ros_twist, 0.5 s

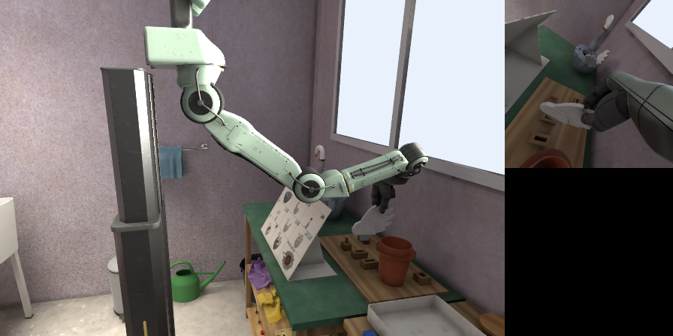R 730 11 236, 1 3 -100, 23 97 4, 3, tips 20 45 148, 31 67 150, 8 67 149, -13 50 69. Base. Camera 35 -866 637, 21 95 -24, 98 -22 0

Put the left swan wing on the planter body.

twist: {linear: {x: -0.023, y: 0.209, z: 0.112}, angular: {x: 0.02, y: 0.05, z: -0.74}}
gripper: {position: 0.000}
thumb: {thumb_x: 0.000, thumb_y: 0.000, thumb_z: 0.000}
index: {index_x: 0.000, index_y: 0.000, index_z: 0.000}
middle: {middle_x: 0.000, middle_y: 0.000, middle_z: 0.000}
ring: {ring_x: 0.000, ring_y: 0.000, ring_z: 0.000}
cmd_vel: {linear: {x: 0.000, y: 0.000}, angular: {z: 0.000}}
